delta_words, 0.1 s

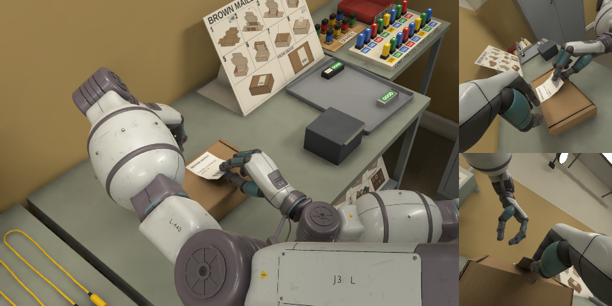R -7 852 869, -67 47 58, -21 -87 45, 0, tips 21 50 153, 25 66 155, 9 56 79. L -147 807 870, 0 100 0, -67 0 -74, 20, tips 21 -38 153, 30 -78 154, 6 -78 154. Base. Camera 952, 0 68 74, 100 0 0

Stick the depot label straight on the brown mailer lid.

R right 0t502506498i501493498m500500500 L right 41 down 12 away 31 tipaway 0 close 1t500500500i500501500m500501500 B500500500
